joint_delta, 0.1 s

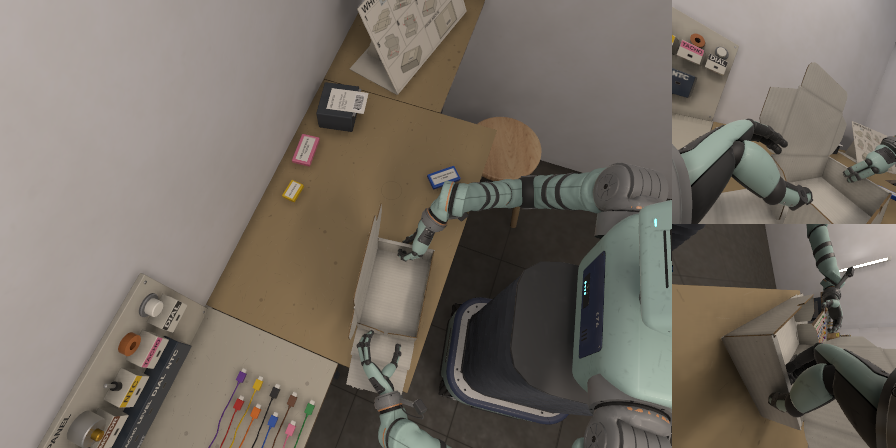R joints 26 23 -14 120 74 -98 -30, 473 -118 875, 53 -5 -85, 4 100 -4, 13, tips 11 28 104, 17 53 104, 3 53 104. L joints 15 30 -5 101 119 -55 12, 478 139 917, -8 -96 -27, -95 16 -28, 59, tips 13 -4 104, 17 -75 105, 4 -75 105. Torso joints 232. Base. Camera 480 263 1977, 16 -34 -93, -97 -25 -8

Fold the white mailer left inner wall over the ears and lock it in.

R581535501447659397651529t501482501i500517501m500515501 L518519524469564417423501t500499500i500500500m500500500 B500500500
